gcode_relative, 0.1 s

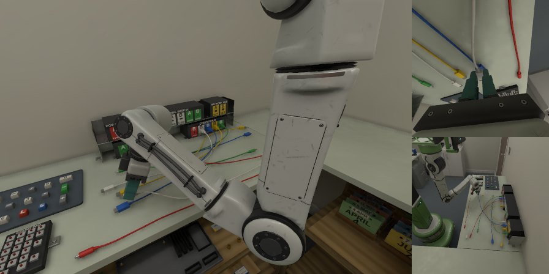R 625 235 52, 12 40 -91, -96 28 0, 15. Base. Camera 167 245 419, 78 -44 -45, -51 -86 -3

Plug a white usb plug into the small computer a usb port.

G91 G1 X12.1 Y-7.8 Z0.7 A0.0 B0.1 C-4.1 S0.0
